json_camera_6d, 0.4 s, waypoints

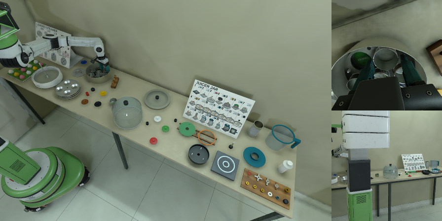R -540 -365 1655, -4 61 79, 84 44 -30, 59. Base. Camera 1977, 4 -61 -79
{"arm": {"position": [-0.540, -0.365, 1.655], "rotation": [0.537, -0.654, 0.534, 0.843, 0.444, -0.304], "gripper": 0.059}, "base": [0.000, 0.000, 0.000]}

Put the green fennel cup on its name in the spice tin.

{"arm": {"position": [-0.532, -0.380, 1.606], "rotation": [0.533, -0.650, 0.542, 0.845, 0.446, -0.297], "gripper": 0.066}, "base": [0.000, 0.000, 0.000]}
